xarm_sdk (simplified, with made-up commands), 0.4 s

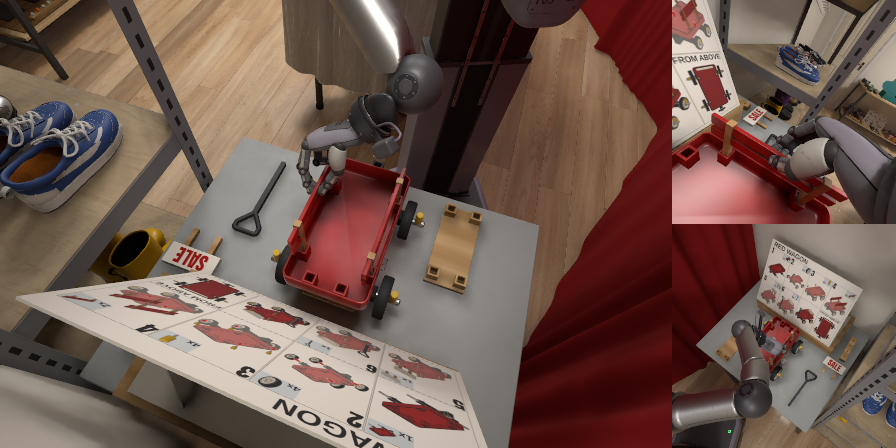R 409 -421 176, 37 -19 -91, -44 -90 1, 1, tips 13 33 103, 20 47 105, 6 47 105, -8 36 47. Base. Camera 761 -415 653, -51 3 -86, 7 100 0
arm.set_servo_cartesian([408.9, -420.8, 176.2, 179.3, -24.5, -25.9])
arm.set_gripper_position(15)
arm.move_thumb(13.5, 33.4, 103.4)
arm.move_index(20.1, 47.4, 105.0)
arm.move_middle(5.9, 47.3, 104.6)
arm.move_ring(-8.3, 36.5, 47.0)
base.move(0.0, 0.0, 0.0)

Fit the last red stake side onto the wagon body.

arm.set_servo_cartesian([409.1, -420.9, 165.0, 179.4, -24.5, -26.0])
arm.set_gripper_position(0)
arm.move_thumb(14.4, 43.4, 99.4)
arm.move_index(18.1, 41.4, 103.0)
arm.move_middle(5.2, 41.9, 101.9)
arm.move_ring(-8.2, 36.6, 47.0)
base.move(0.1, -0.1, 0.0)
